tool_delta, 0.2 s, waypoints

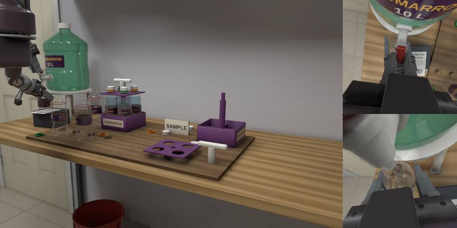R -639 192 1378, 17 51 84, 96 13 -27, 59. L -648 55 1332, 18 93 33, 88 0 -48, 17. Base. Camera 315, 0 20 98, 100 0 0

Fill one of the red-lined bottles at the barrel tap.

R500500500500500500497 L499500504500499500497 B500500500
